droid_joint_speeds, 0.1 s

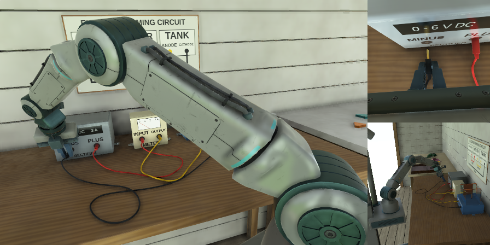R joints -40 50 -14 66 -12 46 53, 703 329 49, 45 -10 -89, -21 -98 0, 11. Torso joints 455. Base. Camera -65 273 347, 84 -45 -31, -48 -87 -5

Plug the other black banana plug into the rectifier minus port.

[0.08, 0.08, 0.03, -0.18, 0.03, 0.07, -0.08, 1.00, 0.000, 0.000, 0.000, 0.00]
